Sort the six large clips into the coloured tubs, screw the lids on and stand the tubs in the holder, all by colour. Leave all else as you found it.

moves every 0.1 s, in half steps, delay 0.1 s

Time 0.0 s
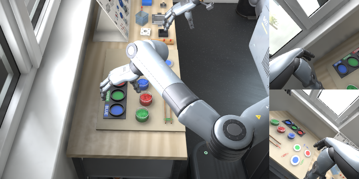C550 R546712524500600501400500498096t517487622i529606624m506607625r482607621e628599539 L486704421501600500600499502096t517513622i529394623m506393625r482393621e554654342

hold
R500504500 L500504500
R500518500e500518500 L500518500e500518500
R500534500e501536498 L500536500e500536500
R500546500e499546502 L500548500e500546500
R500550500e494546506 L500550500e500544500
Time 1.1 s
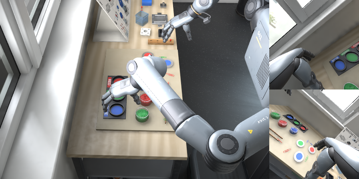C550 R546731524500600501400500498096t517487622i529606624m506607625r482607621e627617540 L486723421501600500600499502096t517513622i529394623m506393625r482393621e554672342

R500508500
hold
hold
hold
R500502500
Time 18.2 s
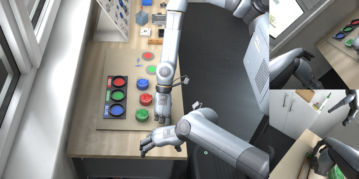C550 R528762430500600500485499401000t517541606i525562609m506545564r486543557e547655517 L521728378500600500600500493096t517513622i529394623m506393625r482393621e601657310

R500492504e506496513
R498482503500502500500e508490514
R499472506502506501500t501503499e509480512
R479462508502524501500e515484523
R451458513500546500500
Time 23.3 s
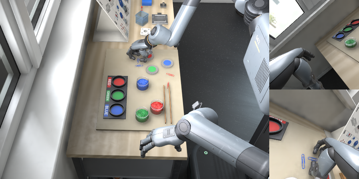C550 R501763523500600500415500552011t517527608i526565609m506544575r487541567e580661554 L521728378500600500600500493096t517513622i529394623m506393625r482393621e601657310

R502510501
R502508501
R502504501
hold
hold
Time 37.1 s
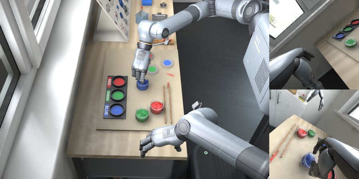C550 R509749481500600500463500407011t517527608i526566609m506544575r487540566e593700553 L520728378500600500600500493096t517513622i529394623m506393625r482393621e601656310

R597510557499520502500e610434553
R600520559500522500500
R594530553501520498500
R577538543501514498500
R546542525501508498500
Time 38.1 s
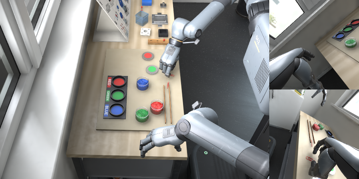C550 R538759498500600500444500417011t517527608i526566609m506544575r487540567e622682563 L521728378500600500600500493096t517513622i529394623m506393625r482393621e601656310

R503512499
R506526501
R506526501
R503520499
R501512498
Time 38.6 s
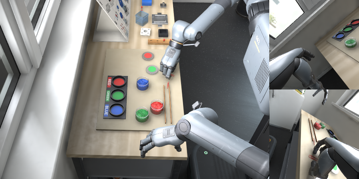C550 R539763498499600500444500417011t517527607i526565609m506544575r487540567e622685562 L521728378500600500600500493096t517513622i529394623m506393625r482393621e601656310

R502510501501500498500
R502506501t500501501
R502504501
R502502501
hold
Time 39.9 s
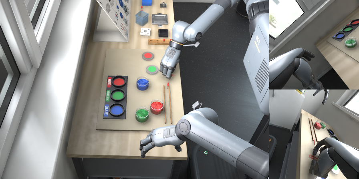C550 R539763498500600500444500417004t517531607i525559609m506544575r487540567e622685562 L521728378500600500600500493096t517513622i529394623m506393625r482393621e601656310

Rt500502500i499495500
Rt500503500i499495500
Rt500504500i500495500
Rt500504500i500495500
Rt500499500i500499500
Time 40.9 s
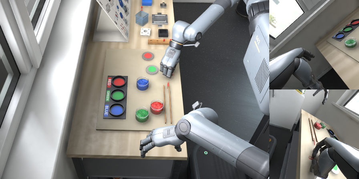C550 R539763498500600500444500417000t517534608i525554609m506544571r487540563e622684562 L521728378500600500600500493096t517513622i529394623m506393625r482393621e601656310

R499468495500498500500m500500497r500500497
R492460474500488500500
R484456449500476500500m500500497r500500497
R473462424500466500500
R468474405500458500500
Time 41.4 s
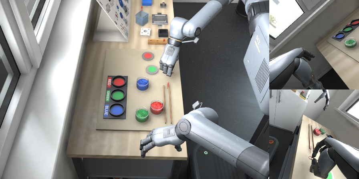C550 R536753488500600501458500409000t517533608i525553609m506544567r487540559e614685562 L521728378500600500600500493096t517513622i529394623m506393625r482393621e601656310

R465482394498452499500m500500497r500501498
R464486391498450499500
R464486391499450502500
R464486391499450502500i500495498m500501499r500501499
R467490399499454502500
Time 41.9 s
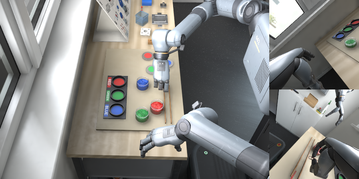C550 R526750459500600500503500400000t517533608i524553609m506545564r487542557e583704547 L521728378500600500600500493096t517513622i529394623m506393625r482393621e601656310

R471498411499460502500
R480508435500472500500
R489518463500484500500
R495516485
hold
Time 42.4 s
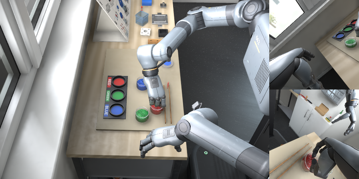C550 R521752444501600501526500403000t517533608i524553610m506545563r486542556e569708533 L521728378500600500600500493096t517513622i529394623m506393625r482393621e601656310

R499502502499500502500
hold
R500500500
R497500501
R492500502
hold
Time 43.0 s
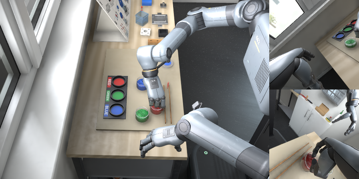C550 R520752445500600500526500403000t517533608i524553610m506545563r486542556e569708533 L521728378500600500600500493096t517513622i529394623m506393625r482393621e601656310

hold
hold
Rt501504498i500497498
Rt500501500i500499500
Rt500499500i500501500
Rt500498500i500502500
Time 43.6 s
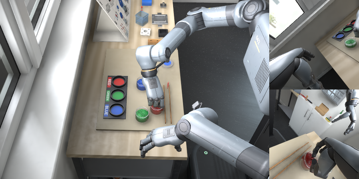C550 R519752445500600500526500403000t517533608i524553610m506545563r486542556e569708533 L521728378500600500600500493096t517513622i529394623m506393625r482393621e601656310

Rt500497500i500503500
Rt500494500i501509500m500499505r500499504
Rt500493501i501510500m500500506r500498506
Rt500497500m500500506r500498507
Ri500504499m500500506r500499506
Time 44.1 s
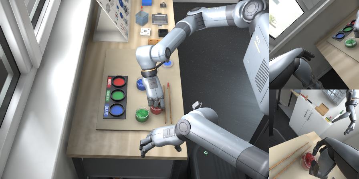C550 R519752445500600500526500403011t517526608i525563610m506545568r487540561e569708533 L521728378500600500600500493096t517513622i529394623m506393625r482393621e601656310

Rt500501499r500500504
R499496502m500499504
R501486505500496500500
R508480518500490500500r500500501
R518482541500476500500
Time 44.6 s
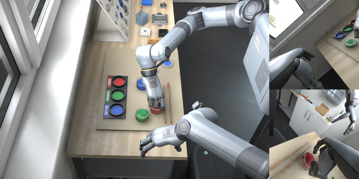C550 R520750446500600500528500404011t517527608i526566609m506544575r487540566e569707534 L521728378500600500600500493096t517513622i529394623m506393625r482393621e601656310

R527490565500462500500
R535500583500452500500
R538508594500444500500
R539514599500442500500
R538518594501444498500
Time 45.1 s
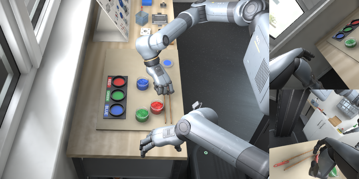C550 R528750466499600499564500423011t517527607i526566609m506544575r487540567e575702543 L521728378500600500600500493096t517513622i529394623m506393625r482393621e601656310

R534528580501452498500
R525536561501464498500
R515536534501480498500
R505530512
R501516503502498501500
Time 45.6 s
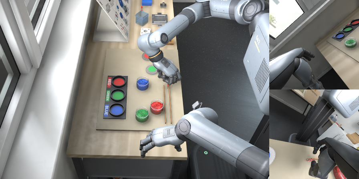C550 R535757482500600499585500448011t517527607i526566609m506544575r487540567e579701546 L521728378500600500600500493096t517513622i529394623m506393625r482393621e601656310

hold
hold
R500504500
R500520500501498498500
R502530501
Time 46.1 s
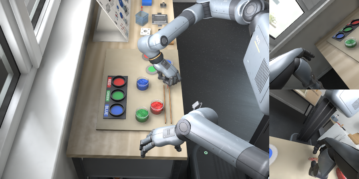C550 R535759482500600500586500448011t517527607i526566609m506544575r487540567e579702545 L521728378500600500600500493096t517513622i529394623m506393625r482393621e601656310

R499526502
R500516500
hold
Ri500500501
R500504500t500502500i500499500m500500499r500500499
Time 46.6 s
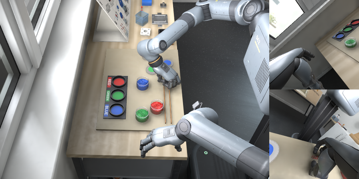C550 R535764482500600500586500449011t517527607i526566608m506544575r487540567e579703545 L521728378500600500600500493096t517513622i529394623m506393625r482393621e601656310

R500502500t501504499i500497499m500500497r500500497
hold
Rt500503500m500500497r500500497
Ri500499500m500500497r500500497
Rt500500501i500500501m500500497r500500497
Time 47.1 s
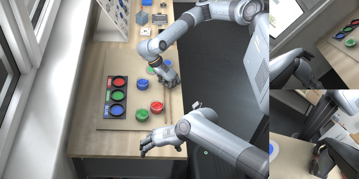C550 R535764482500600500586500449006t518531606i525563607m506544571r487540563e579703545 L521728378500600500600500493096t517513622i529394623m506393625r482393621e601656310

Rt500501500i500499500m500500497r500501498
Rt500503500i500497500m500500497r500501498
Rm500500497r500501498
R500496500m500500497r500501497
R500488500t500503499i500498499
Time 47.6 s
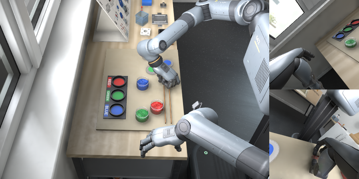C550 R535764482500600500586500449003t518533606i525560608m506544566r487541559e579703545 L521728378500600500600500493096t517513622i529394623m506393625r482393621e601656310

R500480500t500503499i500498499m500501498r500501498
R500478500t499498501i500501501m500501501r500500501
Rt500502502i500498502m500500510r500498509
Ri500497502
Rt500504501i500496501
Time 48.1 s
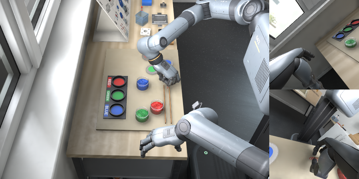C550 R535760482500600500586500449000t517535607i525558609m506544571r487540563e579702545 L521728378500600500600500493096t517513622i529394623m506393625r482393621e601656310

R500500500t500504500i500495500
R500494500t500494500i501506500
R500482500t500489501i501510500
R500470500
R502458501t500495500
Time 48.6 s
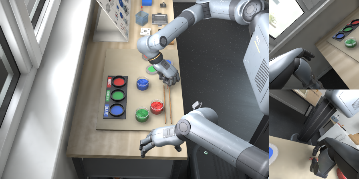C550 R535757482500600500586500449006t518530608i525562609m506544575r487540566e579701546 L521728378500600500600500493096t517513622i529394623m506393625r482393621e601656310

R500454500
R500462500
R500476500
R500490500
hold
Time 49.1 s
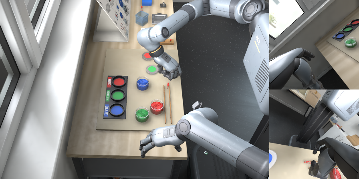C550 R535748482500600500586500449010t518527608i526565609m506544575r487540566e578698547 L521728378500600500600500493096t517513622i529394623m506393625r482393621e601656310

hold
R500486500
R500468500
R500446500
R500428500
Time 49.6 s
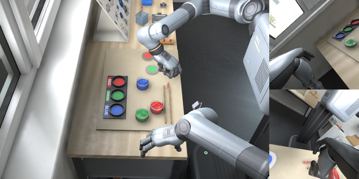C550 R535744482500600500586500449010t518527608i526565609m506544575r487540566e578695548 L521728378500600500600500493096t517513622i529394623m506393625r482393621e601656310

R500418500e489460507
R502422501e490444513
R500438500e490452508
R500460500
R500482500
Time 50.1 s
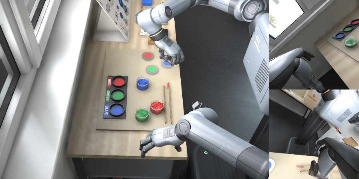C550 R535725482500600500586500449010t518527608i526565609m506544575r487540566e575685550 L521728378500600500600500493096t517513622i529394623m506393625r482393621e601656310

hold
R500500500
hold
R500502500t500499500i500501500
R500512500
R500528500
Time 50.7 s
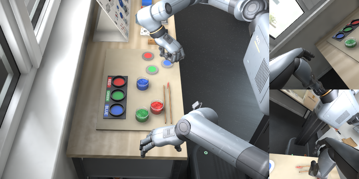C550 R535724482500600500586500449011t517527608i526566609m506544575r487540566e575685550 L521728378500600500600500493096t517513622i529394623m506393625r482393621e601656310

R500552500
R501572498
R501586498
R502594497
R503592499499498502500
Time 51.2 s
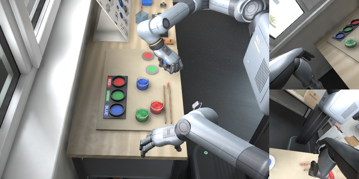C550 R535744482501600500586500449012t517527608i526566609m506544575r487540566e577693548 L521728378500600500600500493096t517513622i529394623m506393625r482393621e601656310

R503578499
R501556498
R501538498
R500520500
R500510500
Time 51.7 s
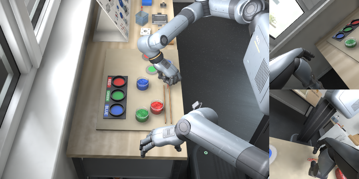C550 R535758481500600500586500450012t517527608i526566609m506544575r487540566e578699546 L521728378500600500600500493096t517513622i529394623m506393625r482393621e601656310

hold
hold
hold
R500508500
R500522500
R499528502
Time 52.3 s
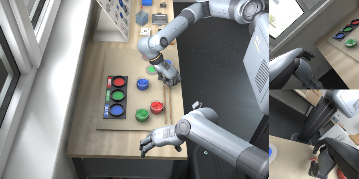C550 R535761481500600500586500450012t517527608i526566609m506544575r487540566e578700546 L521728378500600500600500493096t517513622i529394623m506393625r482393621e601656310

R499522502
R500514500
hold
R501504498
hold
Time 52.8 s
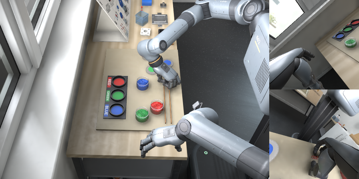C550 R535763482500600500586500450012t518527607i526566609m506544575r487540566e578701545 L521728378500600500600500493096t517513622i529394623m506393625r482393621e601656310

hold
R501502498t499499500
hold
Ri500501500
R500502500
Rt500505500i500496500
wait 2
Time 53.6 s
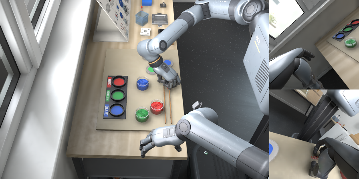C550 R535763482500600500586500450008t517529607i525563609m506544575r487540566e578701545 L521728378500600500600500493096t517513622i529394623m506393625r482393621e601656310

Ri500496500
Ri500496500
Rt500502500i500496500
Rt500502500i500496500
Rt500503500i500496500
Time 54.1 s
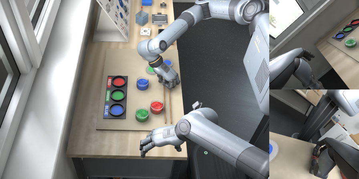C550 R535763482500600500586500450003t517531607i525558609m506544575r487540566e578701545 L521728378500600500600500493096t517513622i529394623m506393625r482393621e601656310

Rt500504500i500496500
Ri500496500
Rt500504500i500496500
Ri500496500
Rt500504500
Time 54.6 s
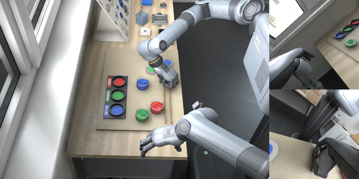C550 R535763482500600500586500450000t517536607i524553609m506544575r487540566e578701545 L521728378500600500600500493096t517513622i529394623m506393625r482393621e601656310

Ri500498500
Rt500499500i500500501
Rt500501500i500498499
Rt501503498i500496497m500500497r500500497
Ri500496498
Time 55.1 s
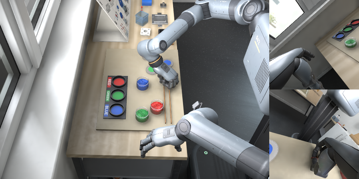C550 R535764482500600500586500450000t517537607i524551608m506544574r487540566e578701545 L521728378500600500600500493096t517513622i529394623m506393625r482393621e601656310

Rt501504498m500500497r500500497
Rt501504499m500500497r500500497
Rm500500497r500500497
Rm500500497r500500497
hold
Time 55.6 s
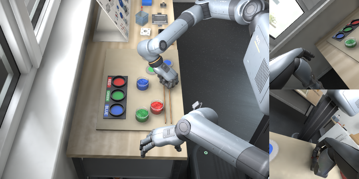C550 R535764482500600500586500450000t517538607i524551608m506544569r487540561e578701545 L521728378500600500600500493096t517513622i529394623m506393625r482393621e601656310

R500498500m500500497r500501497
R500492500
R498486499
R500484500i500496498m500500497r500501499
R500476500
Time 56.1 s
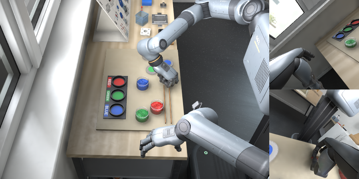C550 R535761482500600500586500450000t517538607i524551608m506544565r487541557e578700546 L521728378500600500600500493096t517513622i529394623m506393625r482393621e601656310

R499466497
R491458476502506501500
R480454444503512499500
R467458414501516498500
R461472396498518499500
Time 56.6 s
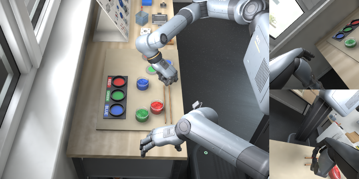C550 R531750471500600501582501443000t517538607i524550609m506544563r487542557e571700541 L521728378500600500600500493096t517513622i529394623m506393625r482393621e601656310

R459488392500520500500
R461498396500520500500
R468508416499516502500
R479518448499510502500
R491520476
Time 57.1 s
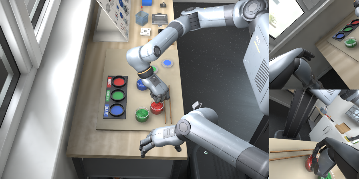C550 R521751447500600501573500432000t517538607i524550609m506544563r487542557e560704525 L521728378500600500600500493096t517513622i529394623m506393625r482393621e601656310

R498512492
hold
hold
hold
Rt500502499i500498499
Rt500501500i500499500
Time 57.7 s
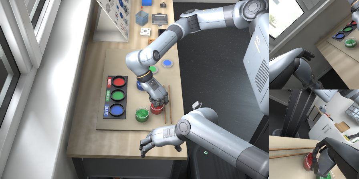C550 R521752446500600501573500431000t517538607i524551609m506544563r487542557e560705524 L521728378500600500600500493096t517513622i529394623m506393625r482393621e601656310

Rt500499500i500501500
Rt500498500i500502500
Rt500497500i500503500
Rt500497500i500503500
Rt500491501i501510500m500499504r500499503
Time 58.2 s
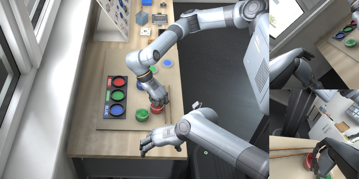C550 R521752446500600501573500431000t517535607i524553609m506544563r487542557e560705524 L521728378500600500600500493096t517513622i529394623m506393625r482393621e601656310

Rt500492500i501511500m500500506r500499505
Rt500495500i501509500m500500506r500499505
Rm500500506r500499506
Rm500500505
Rm500500504r500500503
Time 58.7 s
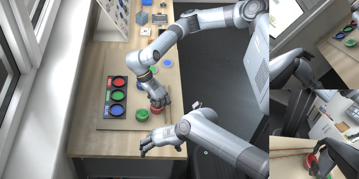C550 R521752446500600501573500431010t517527608i526565609m506543572r487540564e560705524 L521728378500600500600500493096t517513622i529394623m506393625r482393621e601656310

R501492503
R501478505r500500501
R505466524500502500500
R512466558e523478551
R519476590498504499500e541476573
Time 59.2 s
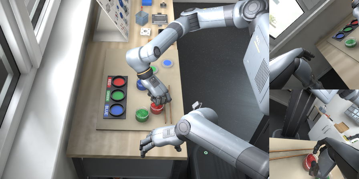C550 R522747450500600501572501431010t517527608i526565609m506544574r487540567e562702530 L521728378500600500600500493096t517513622i529394623m506393625r482393621e601656310

R522488608498506499500
R524498614
R524500614500504500500
R525502612499506497500
R524502614499506497500
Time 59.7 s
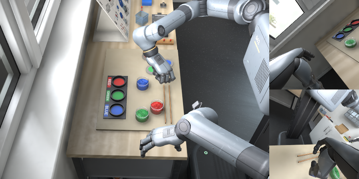C550 R528745479499600499569500428010t517527608i526565609m506544574r487540567e580695549 L520728378500600500600500493096t517513622i529394623m506393625r482393621e601657310

R523504615500504500500
R524506614500504500500e562450541
R523514606501506498500e553452531
R519526595
R513536568501502498500
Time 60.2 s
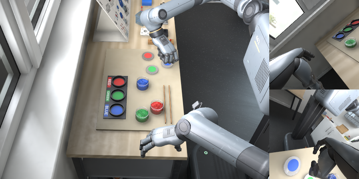C550 R535747509500600499565499424010t517527608i526565609m506544574r487540567e596684559 L521728378500600500600500493096t517513622i529394623m506393625r482393621e601656310

R508540535
R503530511
R501514503500500500500
hold
hold
